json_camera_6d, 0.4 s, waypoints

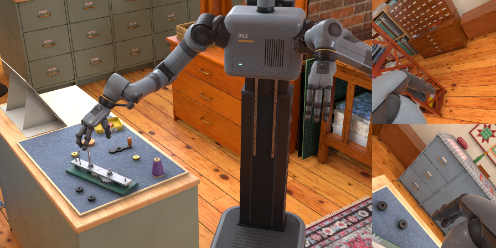R -333 61 1922, -10 85 52, -73 29 -61, 96, tips 17 -12 122, 29 101 125, 6 101 124, -13 40 67. L 371 -47 1515, 4 89 45, 28 -44 85, 96, tips 17 13 122, 29 -106 123, 6 -107 125, -18 -107 121. Base. Camera 1094, -3 -89 -45
{"right": {"position": [-0.333, 0.061, 1.922], "rotation": [0.674, 0.440, -0.593, -0.733, 0.292, -0.615], "gripper": 0.096, "thumb": [0.017, -0.012, 0.122], "index": [0.029, 0.101, 0.125], "middle": [0.006, 0.101, 0.124], "ring": [-0.013, 0.040, 0.067]}, "left": {"position": [0.371, -0.047, 1.515], "rotation": [-0.959, -0.093, 0.267, 0.280, -0.445, 0.851], "gripper": 0.096, "thumb": [0.017, 0.013, 0.122], "index": [0.029, -0.106, 0.123], "middle": [0.006, -0.107, 0.125], "ring": [-0.018, -0.107, 0.121]}, "base": [0.000, 0.000, 0.000]}

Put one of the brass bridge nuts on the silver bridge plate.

{"right": {"position": [-0.339, 0.058, 1.927], "rotation": [0.690, 0.429, -0.583, -0.718, 0.305, -0.626], "gripper": 0.084, "thumb": [0.017, 0.002, 0.124], "index": [0.028, 0.096, 0.125], "middle": [0.006, 0.096, 0.125], "ring": [-0.013, 0.041, 0.066]}, "left": {"position": [0.372, -0.046, 1.515], "rotation": [-0.959, -0.093, 0.267, 0.280, -0.445, 0.851], "gripper": 0.096, "thumb": [0.017, 0.013, 0.122], "index": [0.029, -0.106, 0.123], "middle": [0.006, -0.107, 0.125], "ring": [-0.018, -0.107, 0.121]}, "base": [0.000, 0.000, 0.000]}
